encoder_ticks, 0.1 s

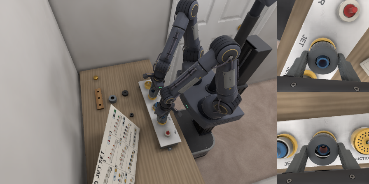R joints -41 29 -13 120 -28 35 51, 378 -57 935, 17 1 -99, 0 -100 -1, 56. L joints -57 38 -52 118 13 41 114, 380 133 923, 0 0 -100, 92 40 0, 55. Torso joints 516. Base. Camera 648 570 1812, -16 -59 -79, -97 25 0
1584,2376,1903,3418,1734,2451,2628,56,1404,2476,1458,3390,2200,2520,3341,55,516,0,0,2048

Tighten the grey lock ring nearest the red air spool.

1583,2387,1899,3423,1729,2435,2633,46,1465,2437,1546,3395,2104,2504,3091,45,515,0,0,2048
